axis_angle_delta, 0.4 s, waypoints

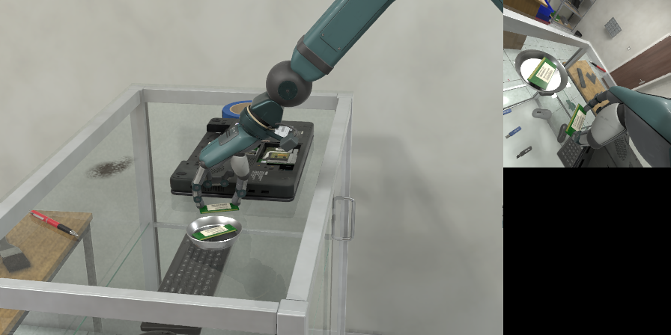R 609 201 17, 7 -12 -99, 87 50 0, 21, tips 17 25 125, 22 87 126, 6 35 76. Camera 41 1245 584, 40 -83 -39, -90 -43 -2

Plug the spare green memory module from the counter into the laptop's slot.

position: 0.0 0.0 0.3; rotation: -0.53 -0.83 -0.18 0.2; gripper: 0.6; thumb: 0.5 0.6 -0.1; index: 0.0 -0.8 0.0; middle: 0.0 0.0 0.0
